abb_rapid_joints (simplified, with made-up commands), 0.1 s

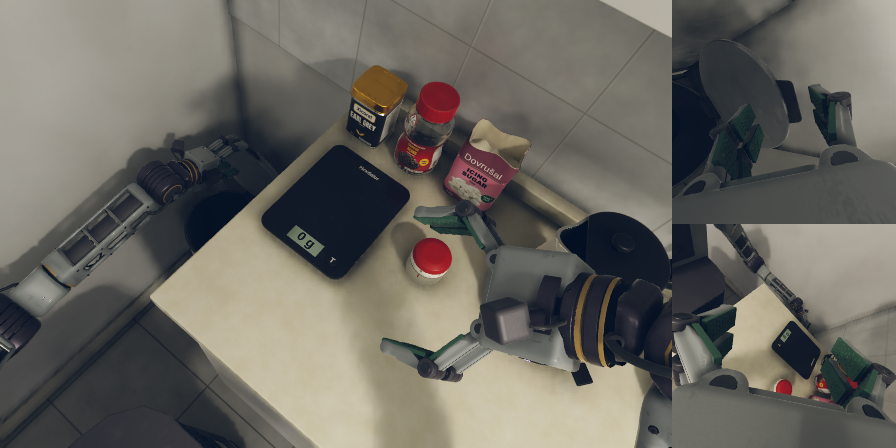R joints 111 39 -62 76 -44 96 -61, 518 -107 1196, -9 76 -65, 87 38 32, 112. L joints 21 35 -9 84 -149 39 96, 777 450 622, 88 0 -48, 48 0 88, 71. Torso joints 77. Camera 321 -118 1607, 42 22 -88, 61 -78 10
T_ROB_R: MoveAbsJ [111.1,39.3,-61.8,75.6,-43.9,96.5,-60.6], v10, fine, tool0;
T_ROB_R: g_MoveTo 111.9;
T_ROB_L: MoveAbsJ [20.7,34.8,-8.6,83.5,-148.8,38.9,95.7], v10, fine, tool0;
T_ROB_L: g_MoveTo 70.7;
Set_torso [77.0];

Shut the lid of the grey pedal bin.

T_ROB_L: MoveAbsJ [20.8,34.8,-8.7,83.3,-148.7,38.6,95.5], v10, fine, tool0;
